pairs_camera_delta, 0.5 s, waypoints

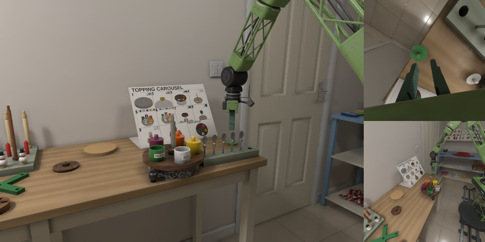R 231 38 1124, 0 97 22, -24 22 -95, 28. Base. Camera 376, 0 -97 -23

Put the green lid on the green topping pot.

position x=+10 y=+34 z=+22 rotation rx=+0.4 ry=+3.5 rz=+0.5 | base forward=+0 left=+0 turn_left=+0.0
